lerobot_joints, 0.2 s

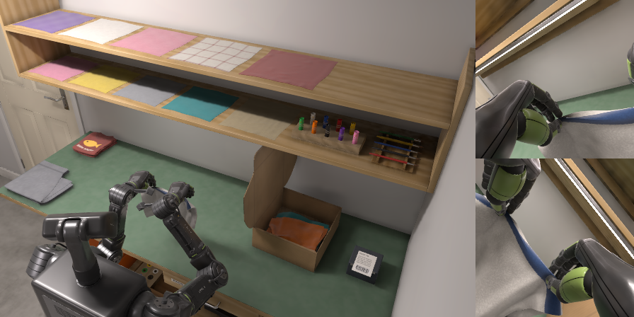R joints 61 1 -45 109 6 -95 28, 543 45 327, 52 -1 -85, 79 37 48, 0, tips 18 45 122, 21 61 125, 4 57 124, -12 55 122, -27 56 109. L joints 45 3 -13 125 -14 -105 27, 541 192 331, 53 -2 -85, -79 -36 -49, 1, tips 14 -43 122, 21 -58 124, 4 -59 124, -13 -55 121, -28 -57 109. Torso joints 438. Base. Camera -440 -698 1384, 73 37 -58, 45 -89 0
{"right_j1.pos": 61.5, "right_j2.pos": 1.3, "right_j3.pos": -45.0, "right_j4.pos": 108.6, "right_j5.pos": 6.4, "right_j6.pos": -95.3, "right_j7.pos": 27.8, "right_grip.pos": 0, "right_thumb_x.pos": 17.9, "right_thumb_y.pos": 44.7, "right_thumb_z.pos": 121.6, "right_index_x.pos": 20.9, "right_index_y.pos": 60.8, "right_index_z.pos": 125.3, "right_middle_x.pos": 3.5, "right_middle_y.pos": 56.9, "right_middle_z.pos": 124.1, "right_ring_x.pos": -12.3, "right_ring_y.pos": 54.6, "right_ring_z.pos": 121.6, "right_little_x.pos": -27.4, "right_little_y.pos": 56.2, "right_little_z.pos": 109.2, "left_j1.pos": 44.9, "left_j2.pos": 3.0, "left_j3.pos": -12.8, "left_j4.pos": 125.0, "left_j5.pos": -14.0, "left_j6.pos": -104.8, "left_j7.pos": 27.2, "left_grip.pos": 1, "left_thumb_x.pos": 13.6, "left_thumb_y.pos": -42.6, "left_thumb_z.pos": 121.9, "left_index_x.pos": 20.9, "left_index_y.pos": -58.1, "left_index_z.pos": 124.3, "left_middle_x.pos": 3.6, "left_middle_y.pos": -59.1, "left_middle_z.pos": 124.4, "left_ring_x.pos": -12.8, "left_ring_y.pos": -54.9, "left_ring_z.pos": 121.5, "left_little_x.pos": -27.8, "left_little_y.pos": -57.0, "left_little_z.pos": 109.5, "t1.pos": 438.4, "forward.pos": 0.0, "left.pos": 0.0, "turn_left.pos": 0.0}

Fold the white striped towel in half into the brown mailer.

{"right_j1.pos": 61.5, "right_j2.pos": 1.3, "right_j3.pos": -45.0, "right_j4.pos": 108.6, "right_j5.pos": 6.3, "right_j6.pos": -95.3, "right_j7.pos": 27.8, "right_grip.pos": 0, "right_thumb_x.pos": 16.6, "right_thumb_y.pos": 55.0, "right_thumb_z.pos": 117.0, "right_index_x.pos": 20.3, "right_index_y.pos": 49.8, "right_index_z.pos": 121.5, "right_middle_x.pos": 3.8, "right_middle_y.pos": 53.8, "right_middle_z.pos": 122.6, "right_ring_x.pos": -11.7, "right_ring_y.pos": 55.4, "right_ring_z.pos": 121.7, "right_little_x.pos": -27.4, "right_little_y.pos": 56.1, "right_little_z.pos": 109.2, "left_j1.pos": 44.9, "left_j2.pos": 3.2, "left_j3.pos": -12.6, "left_j4.pos": 125.0, "left_j5.pos": -13.9, "left_j6.pos": -104.8, "left_j7.pos": 27.1, "left_grip.pos": 0, "left_thumb_x.pos": 17.5, "left_thumb_y.pos": -54.7, "left_thumb_z.pos": 116.7, "left_index_x.pos": 20.3, "left_index_y.pos": -50.0, "left_index_z.pos": 121.3, "left_middle_x.pos": 3.9, "left_middle_y.pos": -55.7, "left_middle_z.pos": 123.1, "left_ring_x.pos": -12.8, "left_ring_y.pos": -55.5, "left_ring_z.pos": 121.5, "left_little_x.pos": -27.4, "left_little_y.pos": -57.8, "left_little_z.pos": 109.5, "t1.pos": 438.4, "forward.pos": 0.0, "left.pos": -39.6, "turn_left.pos": 0.0}
